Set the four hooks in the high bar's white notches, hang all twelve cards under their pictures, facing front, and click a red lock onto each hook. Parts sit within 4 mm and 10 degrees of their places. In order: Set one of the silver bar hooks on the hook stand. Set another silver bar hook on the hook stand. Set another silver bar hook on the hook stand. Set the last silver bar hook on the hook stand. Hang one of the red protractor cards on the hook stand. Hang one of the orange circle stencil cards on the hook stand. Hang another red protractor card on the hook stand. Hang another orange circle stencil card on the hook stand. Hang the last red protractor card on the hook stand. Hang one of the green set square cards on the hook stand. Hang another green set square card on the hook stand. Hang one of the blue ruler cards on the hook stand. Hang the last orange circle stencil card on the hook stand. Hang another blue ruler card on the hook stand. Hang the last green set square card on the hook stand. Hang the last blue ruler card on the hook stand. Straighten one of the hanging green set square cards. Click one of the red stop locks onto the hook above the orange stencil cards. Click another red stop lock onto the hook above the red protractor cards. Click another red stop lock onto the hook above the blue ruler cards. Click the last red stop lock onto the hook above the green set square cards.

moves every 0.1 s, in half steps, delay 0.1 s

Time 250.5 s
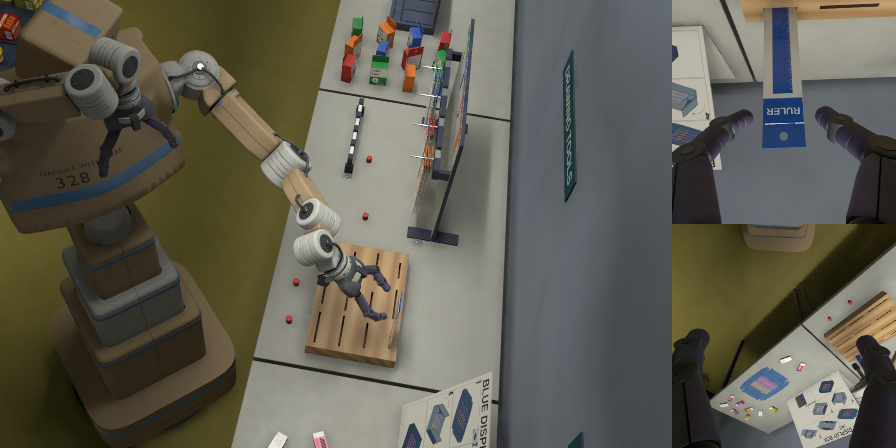C555 R421798498505600492584500555126t500426646i500574647e361760491 L550878467570571489515500599055t500536646i500465647e491847536

L525504497
L531506496
L529504498
L516502498
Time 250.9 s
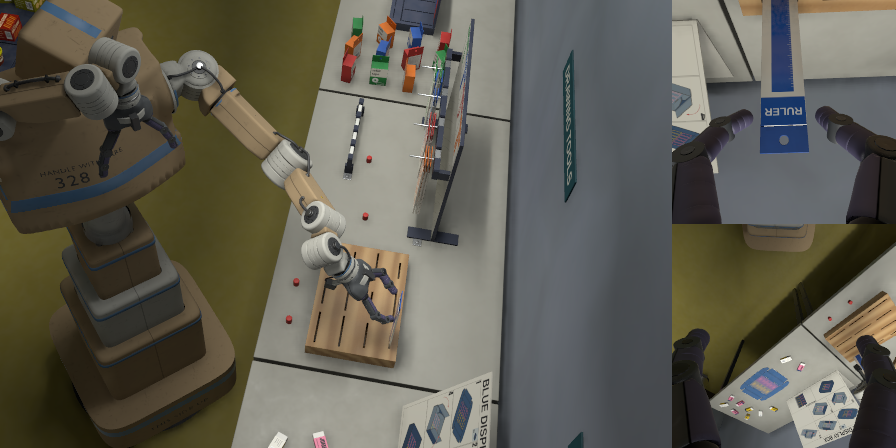C555 R421798498505600492584500555126t500426646i500574647e361760491 L555880466570571489515500599055t500536646i500465647e492843535

L506498501
hold
hold
Lt500495500i500505500
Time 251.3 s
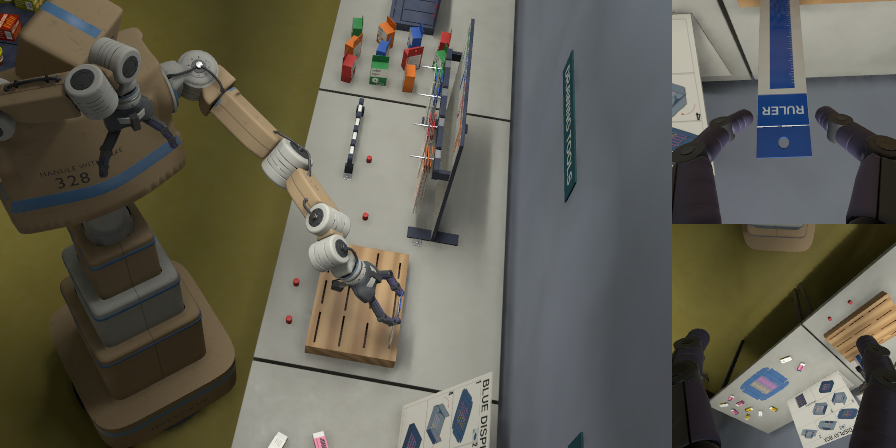C555 R421798498505600492584500555126t500426646i500574647e361760491 L558880465570571489515500599055t500536646i500465647e492842534

hold
Lt500495500i500505500
Lt500495500i500505500
Lt500495500i500505500
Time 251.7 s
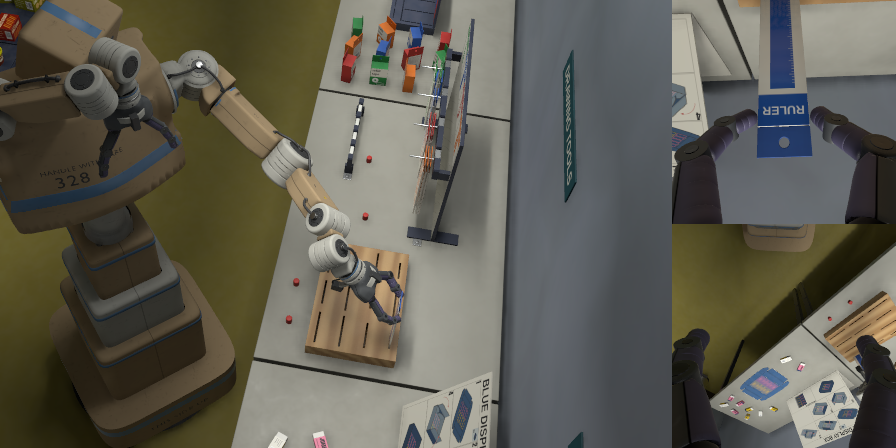C555 R421798498505600492584500555126t500426646i500574647e361760491 L558880465570571489515500599046t500531646i500469647e492842534

Lt500498500i500501500
Lt500497499i500506499
Lt500493498i500512497
Lt500490497i500517495
hold
Lt500489497
hold
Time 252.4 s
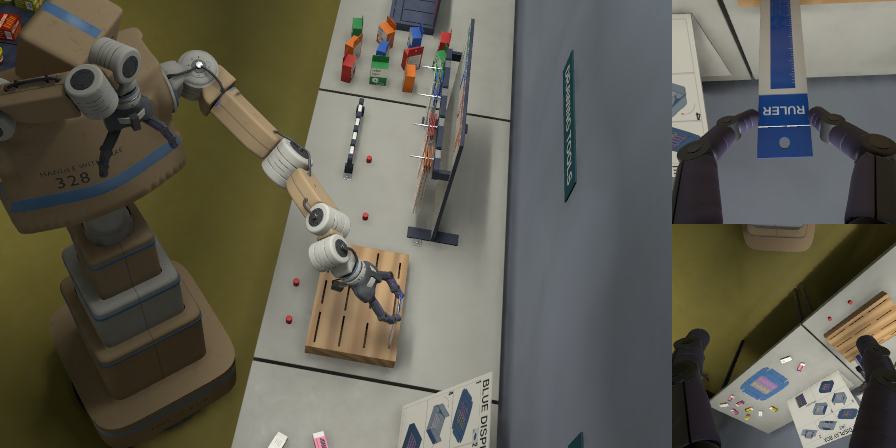C555 R421798498505600492584500555126t500426646i500574647e361760491 L558880465570571489515500599041t500529646i500471646e492842534

hold
L496488501
L496478501
L496462501
L496448503
L495438507
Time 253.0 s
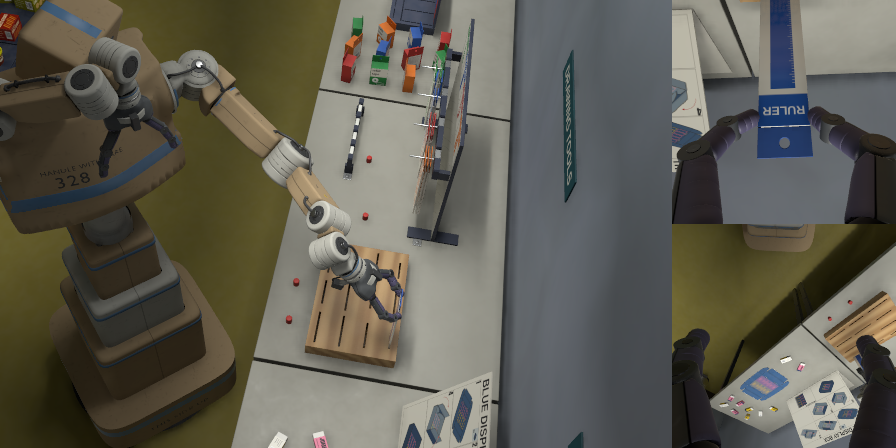C555 R421798498505600492584500555126t500426646i500574647e361760491 L558877465570571489516500599041t500529646i500471646e492840534

L494440513
L494450531
L495462556
L495482584
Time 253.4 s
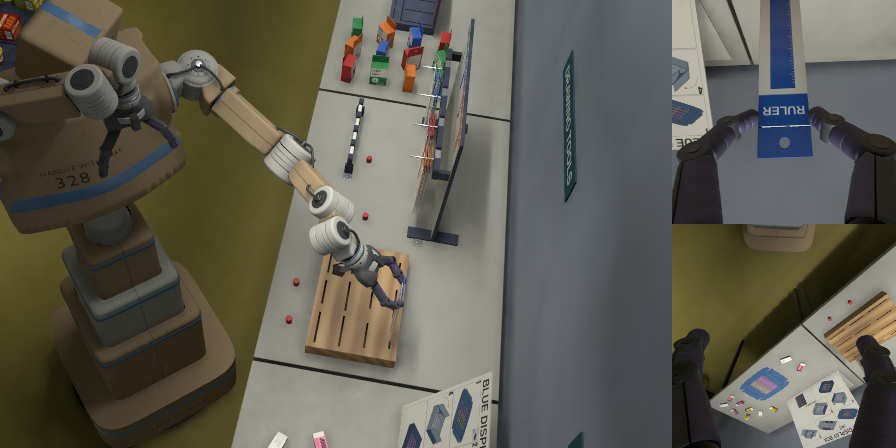C555 R421798498505600492584500555126t500426646i500574647e361760491 L558866468570571489516500599041t500529646i500471646e494839535

L495494604
L493502616
L494504620
L494506622502500498500
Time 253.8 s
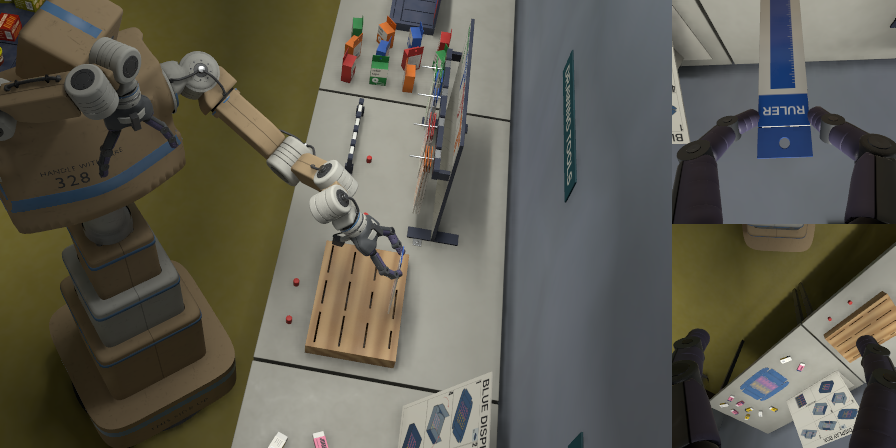C555 R421798498505600492584500555126t500426646i500574647e361760491 L557864487570571488516501599041t500529646i500471646e494853545

L494506620
L494504620
L494504620
L492506622e460536499
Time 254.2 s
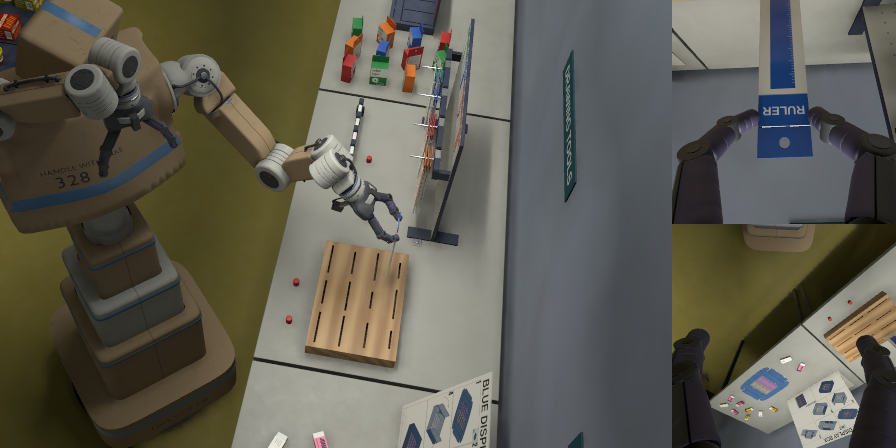C555 R421798498505600492584500555126t500426646i500574647e361760490 L557865512570570488517500599041t500529646i500471646e486868551

L494506622502498500500
L496506621
L500506621
L505506618
